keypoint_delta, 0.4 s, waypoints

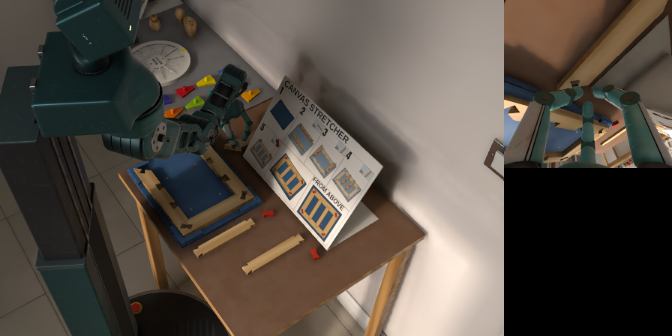R -39 1403 1299, 26 94 -23, 71 -35 -61, 20, tips 0 -18 152, 16 9 152, -16 9 153. Base. Camera 1457, 0 76 64, 100 0 0

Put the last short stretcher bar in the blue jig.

R500507498496502506503499500t500499500i500500500m500501500 B500500500
